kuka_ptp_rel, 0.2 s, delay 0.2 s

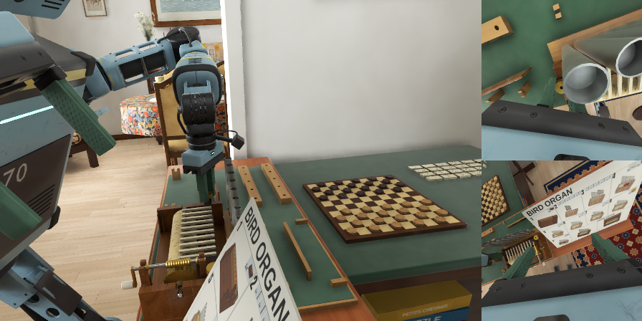R joints 131 73 -65 134 -82 95 -118, 402 -294 365, 49 11 -87, 3 -99 -11, 110. L joints 137 36 -122 121 -85 65 61, 415 157 114, 0 -1 -100, -32 -95 0, 24. Torso joints 411. Base. Camera 561 -511 453, -8 93 -36, 100 7 -5

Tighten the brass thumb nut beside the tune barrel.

L: PTP_REL {A1 -0.45, A2 0.15, A3 0.54, A4 -0.03, A5 -0.22, A6 0.48, A7 -8.38}
L: GRIP(19.9)
